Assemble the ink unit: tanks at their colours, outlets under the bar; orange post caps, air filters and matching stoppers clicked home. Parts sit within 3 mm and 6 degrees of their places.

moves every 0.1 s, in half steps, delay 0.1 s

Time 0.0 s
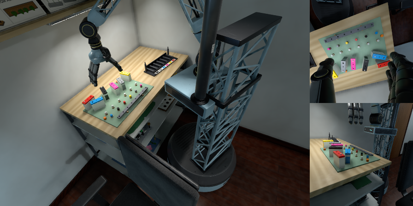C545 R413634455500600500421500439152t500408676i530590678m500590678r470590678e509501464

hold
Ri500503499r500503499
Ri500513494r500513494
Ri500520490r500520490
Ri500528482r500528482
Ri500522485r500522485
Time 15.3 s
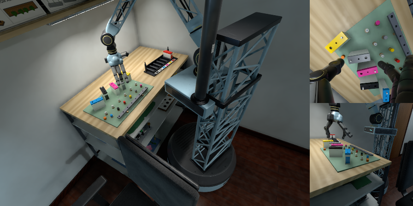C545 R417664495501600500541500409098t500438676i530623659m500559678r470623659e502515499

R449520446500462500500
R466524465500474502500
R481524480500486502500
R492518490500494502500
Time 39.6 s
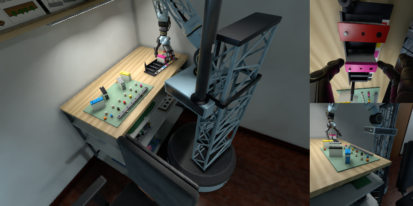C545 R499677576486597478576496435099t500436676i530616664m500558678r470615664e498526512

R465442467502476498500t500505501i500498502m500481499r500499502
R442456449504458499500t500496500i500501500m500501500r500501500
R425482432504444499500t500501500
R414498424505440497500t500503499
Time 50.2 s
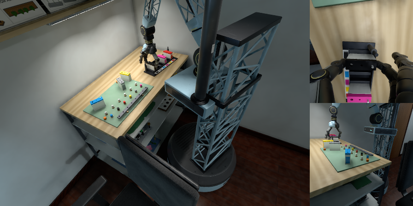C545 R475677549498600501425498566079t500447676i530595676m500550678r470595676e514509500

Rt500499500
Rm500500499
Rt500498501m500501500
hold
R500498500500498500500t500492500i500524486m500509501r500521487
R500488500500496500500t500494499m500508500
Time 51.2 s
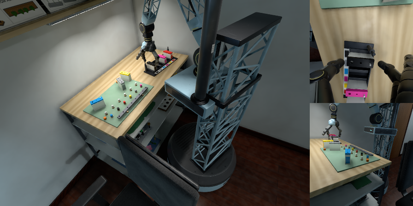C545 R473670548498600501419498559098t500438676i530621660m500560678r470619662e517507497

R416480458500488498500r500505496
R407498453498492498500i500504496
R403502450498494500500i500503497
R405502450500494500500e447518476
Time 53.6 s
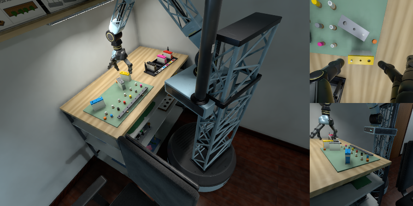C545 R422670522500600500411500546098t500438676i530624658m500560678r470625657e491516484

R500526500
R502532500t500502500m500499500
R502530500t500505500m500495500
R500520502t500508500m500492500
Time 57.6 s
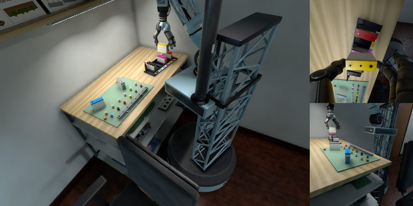C545 R504653581491599486585500448078t500448676i530595676m500549678r470595676e503514497

R522566514500520500500
R508556503500508500500
R502542500
R502526500
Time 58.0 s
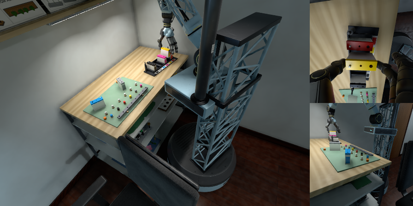C545 R508666584488598486576500435078t500448676i530595676m500549678r470595676e501521507

R502512500
hold
R500500500
hold
R500500500500502500500
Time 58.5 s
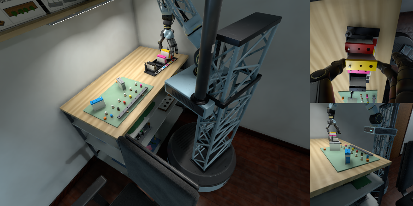C545 R508668584489598487576500435078t500448676i530595676m500549678r470595676e500523509

hold
hold
hold
R495502503498500500500
R491506504496500499500
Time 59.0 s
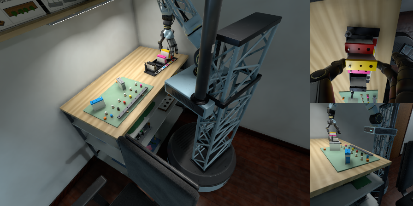C545 R508668584488598487576500435078t500448676i530595676m500549678r470595676e500523509

R491510506
R495512505
R500510502
R502510502
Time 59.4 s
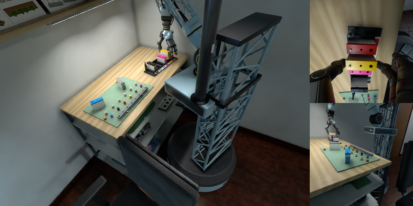C545 R507670586489598485576499435078t500448676i530595676m500549678r470595676e499525511

R504506503
R505502505
R500506500507500495500
R495512493512500490500e470502472
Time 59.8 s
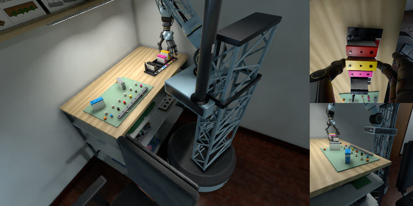C545 R507672586489598485576499435078t500448676i530595676m500549678r470595676e498526512

R490516486514500488500
R490516488515500486500
R494512491512500488500
R495508493510500492500
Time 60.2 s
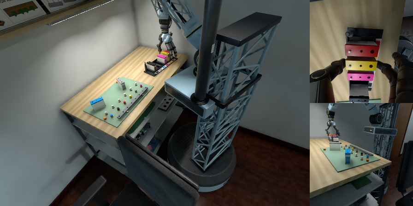C545 R506675585496600494576499434078t500448676i530595676m500549678r470595676e492526506

R499504496
hold
hold
hold
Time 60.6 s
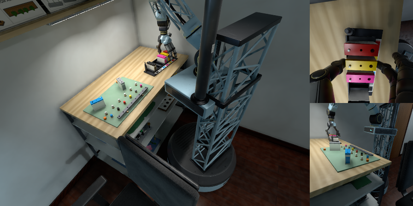C545 R506676584500600498575499434078t500448676i530595676m500549678r470595676e490527503

R500500500t500515498m500477497
R500502500t500499500m500499500
Rm500501500
hold
Rt500499500
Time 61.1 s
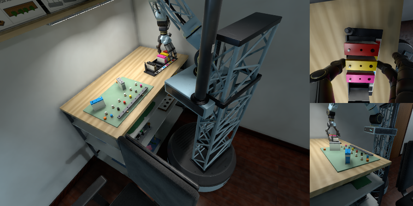C545 R506677584500600498576499434082t500446676i530595676m500551678r470595676e490527503

Rm500500501
Rt500498501m500501500
hold
R500498500t500485500i500530481m500507500r500529481
R498488500500496500500t500490499m500507500
R495476495500492500500t500495499r500525483
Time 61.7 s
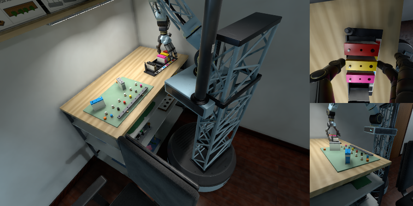C545 R506676584500600498576499435093t500439677i530609669m500555678r470608669e490527503

R478470476500484500500t500494500i500507494m500497500r500509493
R460470452500480500500t500505501i500499501m500481499r500498502
R441480433500478500500t500496500i500501499m500501500r500501499
R433492421500478500500t500501499r500501499
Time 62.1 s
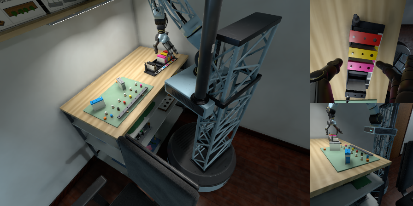C545 R500671577500600498583499444091t500434677i530623659m500549678r470623659e491522497

R427498418500478498500t500503499
R425498418500478500500t500505499m500505500
R426498416500480500500i500502498
R427498418500480500500t500502500
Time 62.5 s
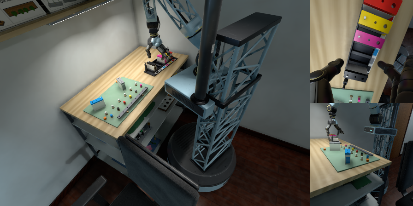C545 R484670560500600499591499458098t500437676i530623658m500559678r470624657e490517483

R425498418500480500500
R425498418500478500500
R427498418498478500500
R428496416498480500500
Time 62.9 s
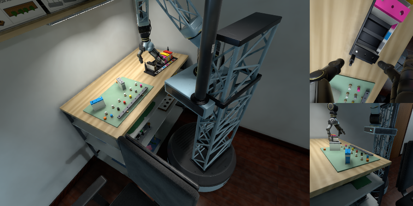C545 R469670542501600500596499473097t500438676i530623659m500559678r470625657e489514470

R427498418500480502500
R427498418500480502500
R427498418500478500500
R426498416500478500500
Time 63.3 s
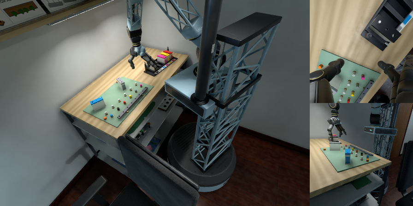C545 R453669525501600500599499487097t500438676i530623659m500559678r470625657e488513459

R428498416500480500500e489506447
R427498418498480502500e489508449
R427498418498480502500e490508454
R425498418500480502500e491508458
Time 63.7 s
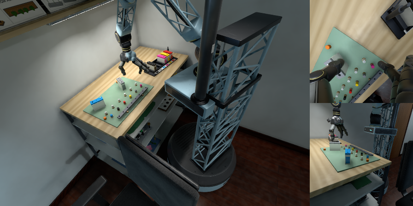C545 R438669507501600499600499502097t500438676i530623659m500559678r470625657e486514447

R425496418500478502500
R427498418500478500500
R427498418500480500500
R427498418500480502500
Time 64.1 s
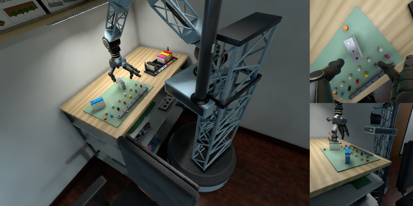C545 R422668490501600500598499518097t500438676i530623659m500559678r470625657e483516438

R427498418500480502500
R427498418500478502500
R425498418500478502500
R427496418498480502500
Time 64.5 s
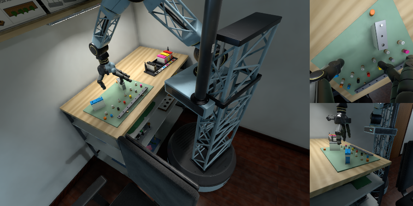C545 R407668473501600501595499533097t500438676i530623659m500559678r470625657e480520430

R427498418498480500500
R427500420500480500500
R436502428500482502500
R448504440500486502500
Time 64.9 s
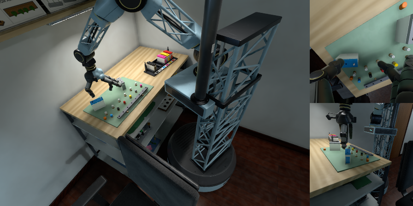C545 R391668455501600501589499546097t500438676i530623659m500559678r470625657e476526423

R464508461500490502500
R476512473500492502500
R488512486
R493506493498498502500
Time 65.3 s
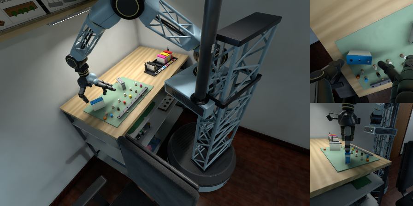C545 R384670448501600501585499552097t500438676i530623659m500559678r470625657e472531419

hold
hold
hold
hold
hold
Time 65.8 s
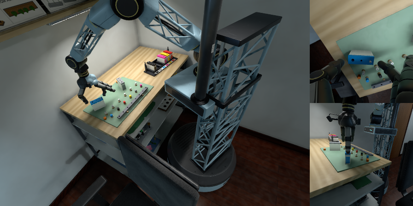C545 R384670447500600500585500553097t500438676i530623659m500559678r470625657e472531419

R500506500
R502514500
R502526500
R502532500t500501500i500502498m500499500
R500528500t500505500m500496500
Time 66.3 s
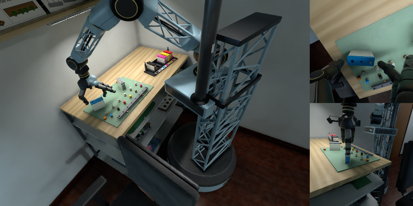C545 R384673447500600500585500553097t500438676i530623659m500559678r470625657e471533419

R500520500t500508500m500492500
Rt500505500m500497500
Rt500506500i500501499m500490499r500498502
Rt500497500i500503497m500499500r500501500
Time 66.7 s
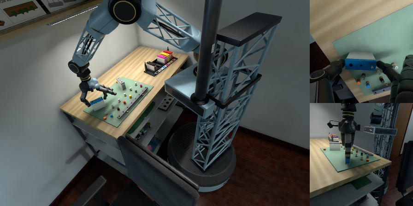C545 R384678447500600500585500553087t500443676i530622660m500554678r470625657e469535419

Rm500496500
Rt500506500i500503498m500488499r500499501
Rt500518498i500499501m500471495r500495504
Rt500529496i500495504m500458489r500492507
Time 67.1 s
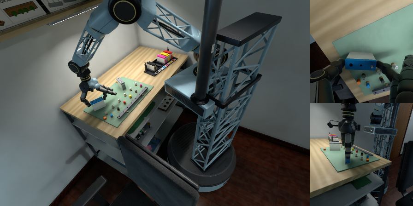C545 R384677447500600500585500553083t500442676i530622660m500549678r470624657e469535419

R500496500t500527496i500492506m500462490r500491507
R500482500500496500500t500525497i500492506m500465492r500492506
R504462503500488500500t500520498i500492506m500471494r500493505
R507436507500478500500t500516499i500492505m500476496r500493505
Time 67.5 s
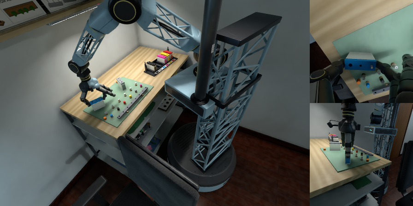C545 R384676447500600500584500554078t500445676i530615665m500547678r470613666e469534419

R521422518502468500500t500513499i500492505m500480497r500494504
R540424536502460502500t500512499i500492505m500482497r500496502
R563442554502458502500i500492505m500483498r500499500e556438537
R575466568502460502500t500511500i500493504r500499501
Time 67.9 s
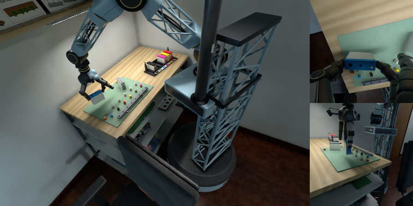C545 R388662451499600501571500571079t500445676i530606671m500547678r470606672e478524424

R582486574502464500500r500495502
R584494574502466500500t500512499m500481497r500495503
R584494574502468502500t500513499i500498501r500499500
R585494572502468502500m500480497r500497501
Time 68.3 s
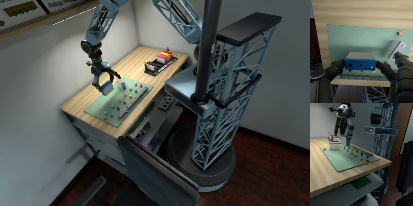C545 R405658466497600501549500587079t500445676i530599675m500547678r470602674e488513434

R584496576502468502500i500498501r500497501
R582496574502466502500r500496502
R584494574502468502500m500481497r500496502
R584494574502468502500
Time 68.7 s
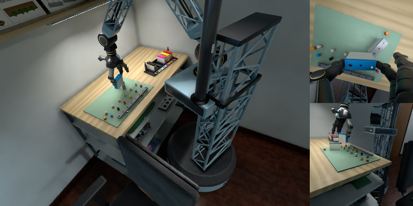C545 R422657481494600501526500597079t500445676i530598675m500548678r470599674e499505446

R584494576500468502500
R582494574500466502500
R584494574500468502500
R584496574500468502500
